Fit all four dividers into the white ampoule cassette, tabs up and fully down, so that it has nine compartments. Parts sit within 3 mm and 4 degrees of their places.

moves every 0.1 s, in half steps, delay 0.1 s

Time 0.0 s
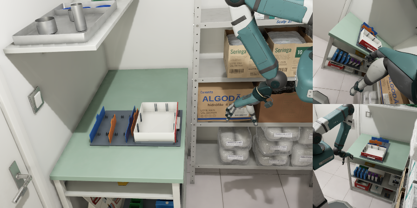C532 R576690509500600500410500544096t515488623i521606624m504606625e566560518

hold
B504500500
B514500501
B529500501
B542500502
B553500502
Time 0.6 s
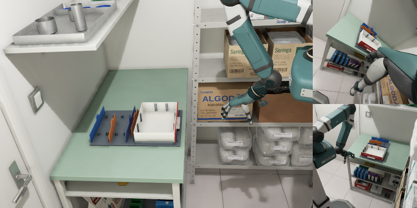C532 R566690513499600500410499544096t515488623i521606624m504606625e556560522

B559500503
B562500503
B560500503
B556500503
B547500502
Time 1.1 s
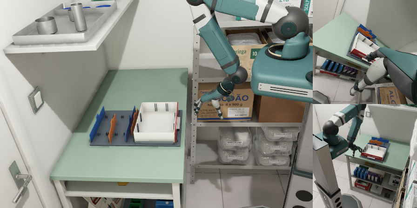C532 R537690526500600500410500543096t515488623i521606624m504606625e528560535

B536500502
B522500501
hold
hold
hold
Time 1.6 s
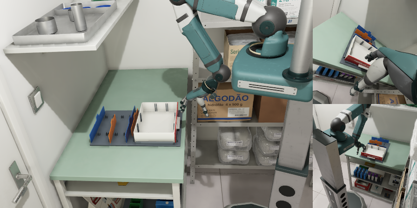C532 R528690531500600500410500543096t515488623i521606624m504606625e518560539

hold
hold
hold
Ri499500500m500490500
Ri497500500m500466493
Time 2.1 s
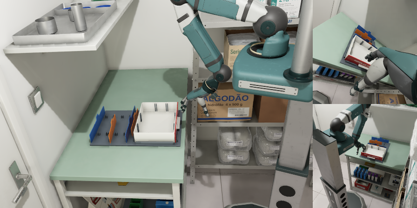C532 R528690530500600500410500543096t515488623i521606624m504604625e518560539

Ri495500500m501445471
Ri495500500m502452457
Rm502475462
hold
Rm500498493
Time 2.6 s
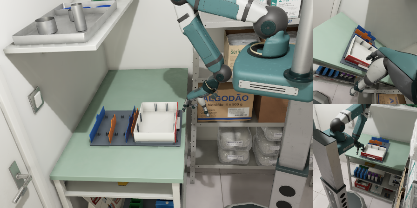C532 R528690530500600500410500543072t515488623i515605624m506545581e518560539

Rm500499495
R497500503t500506502i500488502
R483496514500502500500t500512502i500483502
R467494527500504500500t500511501i500485501
R444490547500506500500t500511500i500489500
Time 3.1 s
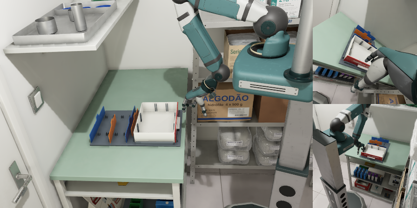C532 R525690533500600500410500544053t515498625i515589626m506543574e520557540

R425488566500508500500t500509499i500489499
R417484581500510500500t500510500i500489500
R415484590500512500500t500511500i500488500
R420482597500512500500t500511500i500488500
R425482600500512500500t500510500i500488500
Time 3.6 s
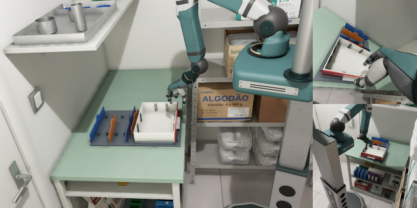C532 R504686554500600500415500553029t515514625i515572625m506543574e528545544

R432484597502510499500t500509500i501488500
R441486590502510499500t500510500i500495500
R457488570t500511500i500495500
R473492548501506502500t500512500i500497500
R489496525t500502499i500495499
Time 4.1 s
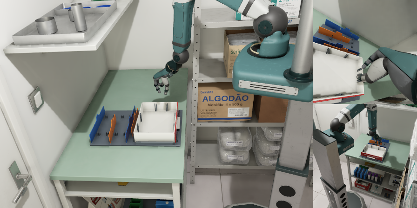C532 R491683574501600500419501558010t515528625i516561626m506543574e531544549

Rt500506498i501491498m500500498
Rt500503499i500498499m500501500
Rt501508499i501496499m500500499
Rt501510497i501493497m500500497
Rt501510497i502491497
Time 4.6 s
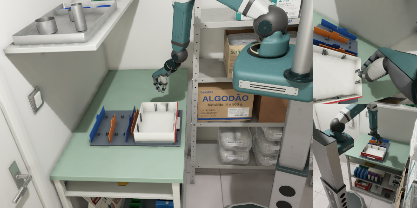C532 R490683576500600500420500560000t516536623i517554624m506544573e532544550

Rt499496502i499507502m500500502
Rm500500502
Rm500500502
Rm500500501e508502493
Re512502492
Re512502492
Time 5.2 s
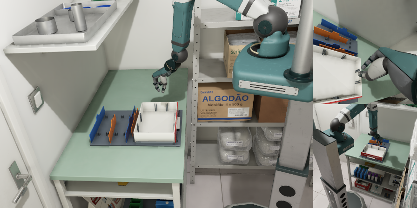C532 R490683576500600500420500560002t515534625i516559625m506543574e532544550

Re512502492
Re512502492
Re512502492
Re512502492
Re512502492
Re512502492
Re512502492
Re512502492
Re512502492
Re512502492
Re512502492
Re512502492
Re512502492
Re512502492
Re512502492
Re512502492
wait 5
R500498500e505500496
Re507500496
hold
Re509502495
Re512504492
Re512504492
Re512504492
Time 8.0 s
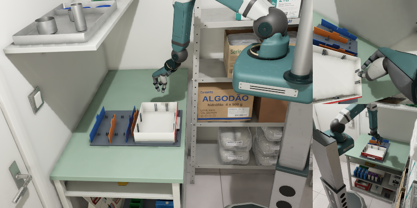C532 R490682576500600500420500560002t515534625i516559625m506543574e532544549

Re512504492
Re512504492
Re512504492
Re512504492
Re512504492
Re512504492
Re512504492
Re512504492
Re512504492
Re512504492
Re512504492
Re512504492
Re512504492
Re512504492
Re512504492
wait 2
R488486495503496501500
R471470488504490501500
R449446478509482501500
R430428472511476503500
R419416469514474504500
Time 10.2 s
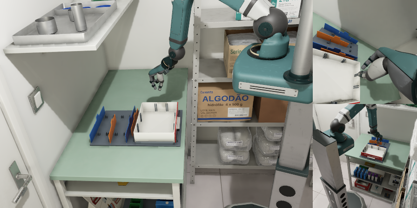C532 R482674573498600505414496551002t515534625i516559625m506543574e533538543

R414412467514474506500
R411410465514474506500
R413410463514474506500
R415414464513476506500
R422422466512480505500
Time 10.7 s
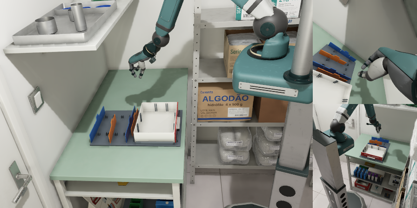C532 R459651565491598516405487528002t515534625i516559625m506543574e535528531

R440440475509484503500
R461460483507490502500
R480480490503494503500
hold
hold
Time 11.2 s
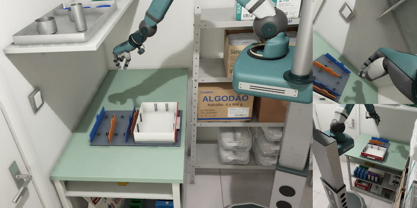C532 R448639561487597522403483517002t515534625i516559625m506543574e536525527

hold
R500502500
R500508500e500508500
R500518500e500518500
R500528500e502530499
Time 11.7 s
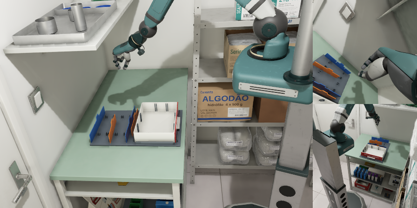C532 R447640560486597522403483517002t515534625i516559625m506543574e536526527

R500536500e502538499
R500544500e500544500
R501552502e496548501
R501556502e492552502
R500550500e496546501
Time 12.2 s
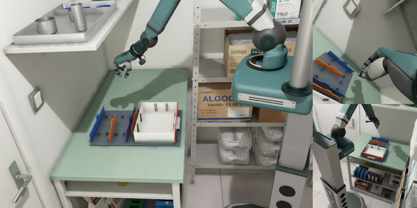C532 R447654561486597522403483517002t515534625i516559625m506543574e535539527

R500540500e500540500
R500538500e500540500
R500538500e502540499
R500542500e502542499
R500544500e500544500
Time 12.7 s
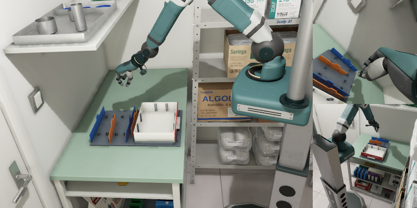C532 R447665560486597522403483517002t515534625i516559625m506543574e535550527

R502544499e500544500
R500542500e502542499
R500542500e500544500
R501544502e500544500
R501544502e500544500
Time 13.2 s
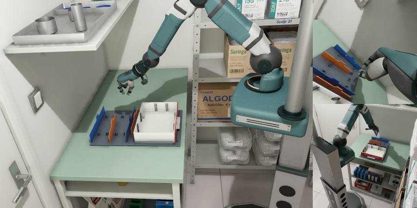C532 R447675560486597522403483517002t515534625i516559625m506543574e535560527

R500544500e500544500
R500542500e500542500
R500542500e500542500
R500542500e500542500
R500540500e502542499
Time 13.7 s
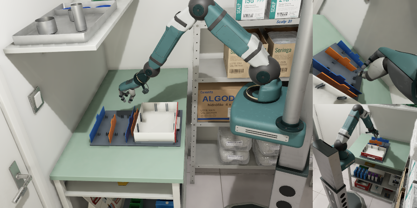C532 R447688560486597522403483517002t515534625i516559625m506543574e535573527

R500544500e500544500
R502542499e500542500
R500542500e500542500
R500536500e502540499
R500530500e506536498
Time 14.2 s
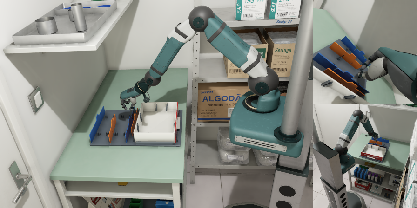C532 R447698560486597522403483517002t515534625i516559625m506543574e535582527

R500520500e506524498
hold
hold
R501502502
hold
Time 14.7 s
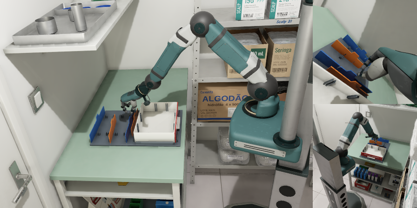C532 R447701560486597522403483517002t515534625i516559625m506543574e536588527

hold
R500516500
R502530499
R500538500
R500538500
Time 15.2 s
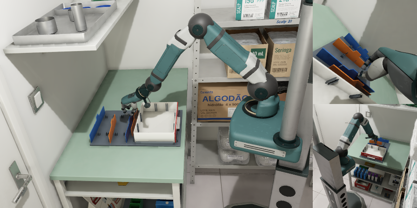C532 R447707560487597522403483517002t515534625i516559625m506543574e534590528

R500534500
R502530499
R500518500
hold
hold
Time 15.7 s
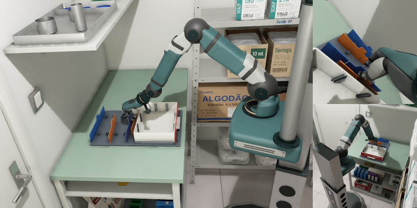C532 R447713560486597522403483517002t515534625i516559625m506543574e531594529

Rt500506500i500496500
hold
Rt500506500i500495500
Rt500505500i501495500
Rt500503499i500498499
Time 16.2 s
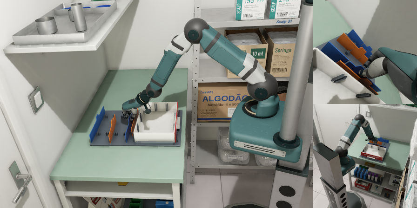C532 R447713560486597522403483517000t515540625i516555626m506543574e531594529

R500500500499500498500t501507497i501494497m500500499
Rt501512495i502490495m500500497
Rt501514495i502487495
Rm500500497
Rm500500497
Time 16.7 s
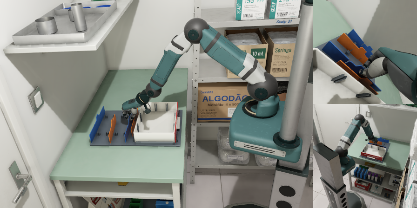C532 R447713560487597521403483517000t515542624i516554625m506544571e531594529

Rm500500497
R500494500m500500497
R500484500
R502472499m500500497
R502458499
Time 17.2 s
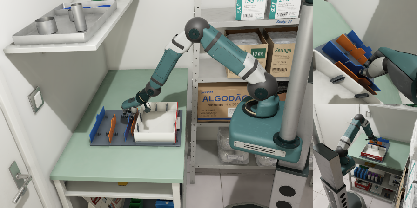C532 R447710560487597521403483517000t515541624i516554625m506544567e531593529

R501436502m500500497
R501422502
R500428500
R500446500m500501498
R500470500
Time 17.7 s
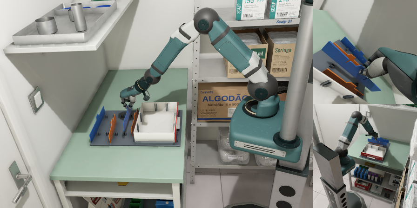C532 R448693560487597521403483517000t515541624i516554625m506544564e541583525

hold
hold
hold
R517494501
R540488500502500499500
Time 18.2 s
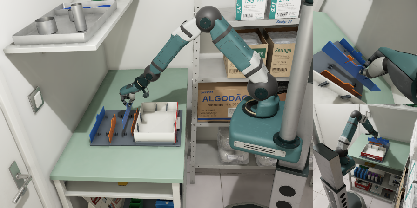C532 R449691560487597522403484517000t515541624i516554625m506545563e542582525

R570486496503500497500
R591486494504500494500
R599492494504500494500
R596502492504500494500
R572514494503500495500
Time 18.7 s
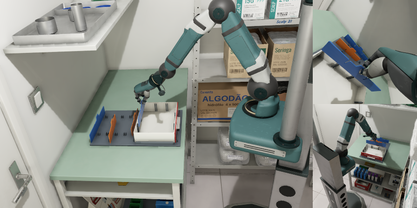C532 R471689559490596525402486516000t515541624i516554625m506545563e556573521

R545524496503500495500
R521520500
R507508502
hold
hold
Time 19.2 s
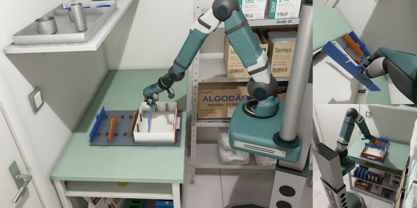C532 R477692558492596526402488516000t515541624i516554625m506545563e556572522

R501508502
R501518502
R501520502
R500516500
R500516500
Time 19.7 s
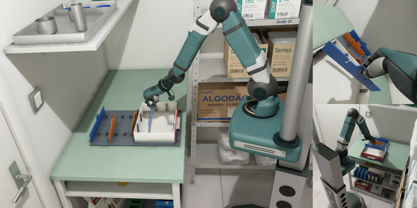C532 R477696559492596526402488516000t515541624i516554625m506545563e554574523

R499518498
R499520498
R500518500
R500518500501502502500
R500518500
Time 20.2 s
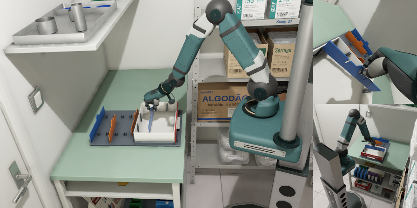C532 R477701558492596526402487516000t515541624i516554625m506545563e550576525

R500512500500500500500
hold
hold
Rt502512495
R500502500
R501518502496504501500
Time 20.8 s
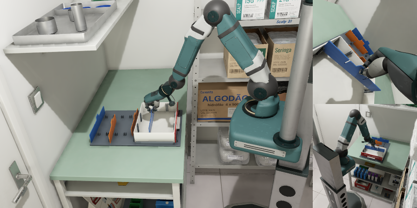C532 R477702558492596526402487516000t515541624i516554625m506545563e549577525

R501536504494506500500
R501540504494506500500
R501536502t502509497i502491497
R502522499498502501500t501503499i501497499
Rt500499500i500501500
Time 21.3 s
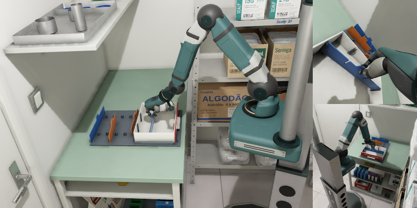C532 R477711559493597523403488521000t515541624i517554625m506545563e544582528

Rt500497500i499503500
Rt500496500i499503500
Rt500497500
hold
Rt500498500m500500502
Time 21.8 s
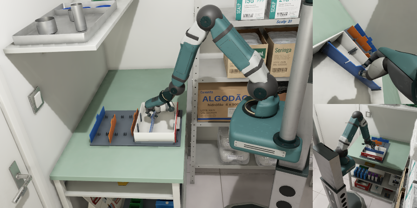C532 R477711559493597523403488521000t515537624i516558625m506545563e543582529

Ri500501500m500499507
Rm500499505
Rt500499500i500501500m500498505
Rm500498504
Rm500499504
R500496500
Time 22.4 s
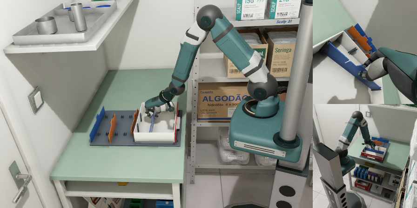C532 R477711559493597523403488521001t515535624i516559625m507542571e543582529

R500482500m500501502
R498464501
R490452503
R477450505m500501501
R445462513501498502500
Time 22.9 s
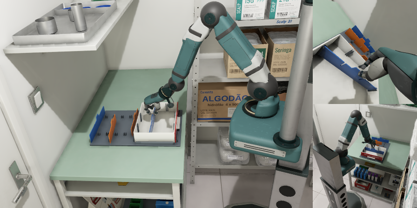C532 R476704559492597523403488521001t515535624i516559625m507543573e547579526

R416476519501496504500
R399488520501496504500
R395492519502496506500
R395496515502496506500
R395498513502496506500
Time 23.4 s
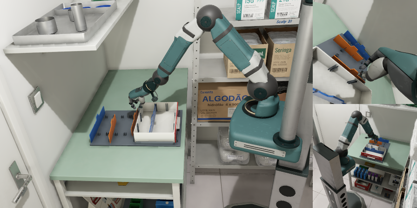C532 R452698564489597523403484518002t515535624i516559625m507544574e539585528

R395502513502496506500
R394504511502496506500
R395506506502496506500
R395508506500496506500
R396512504500496506500
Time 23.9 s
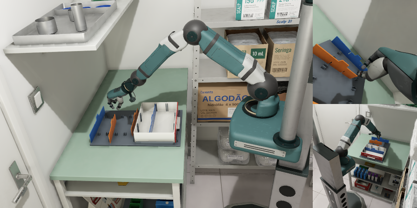C532 R427699567485596523403481514002t515535624i516559625m507544574e528597530

R402514502502496506500
R422516500502496506500
R448518500
R473512500
hold
